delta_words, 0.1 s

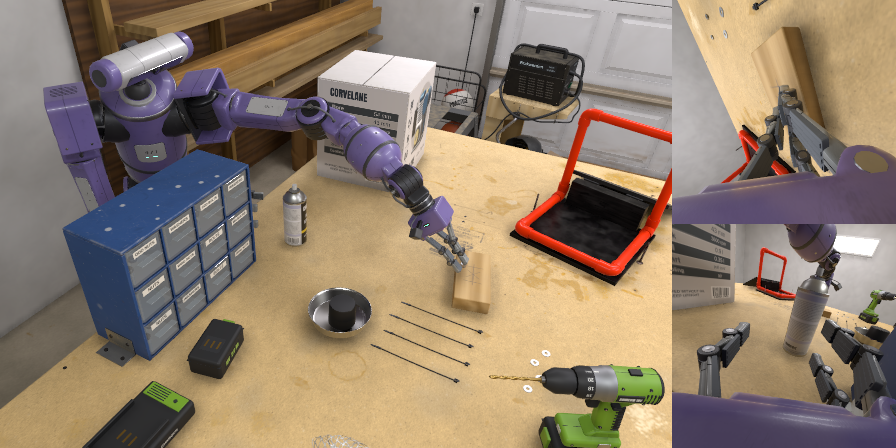R -209 811 1250, 100 2 -3, -3 0 -100, 96. L 343 815 1029, 62 73 -29, -67 68 29, 2. Camera 895, 2 57 82, 100 -3 0

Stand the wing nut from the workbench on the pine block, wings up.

R right 0 L right 12 up 2 near 2 tipnear 1 cw 7 tipright 1 close 1
